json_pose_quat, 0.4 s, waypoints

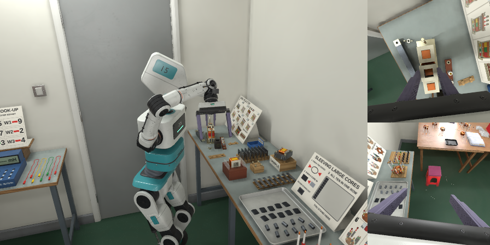R 429 -257 466, 27 -58 -77, -91 -42 0, 128. L 165 642 132, 0 0 -100, 95 32 0, 49. Base. Camera 728 -1478 1060, -33 86 -38, 94 33 -5
{"right": {"position": [0.429, -0.257, 0.466], "rotation": [0.184, 0.793, -0.505, 0.288], "gripper": 0.128}, "left": {"position": [0.165, 0.642, 0.132], "rotation": [0.001, 0.583, 0.813, 0.000], "gripper": 0.049}, "base": [0.000, 0.000, 0.000]}

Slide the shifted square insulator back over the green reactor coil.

{"left": {"position": [0.166, 0.642, 0.125], "gripper": 0.039}}
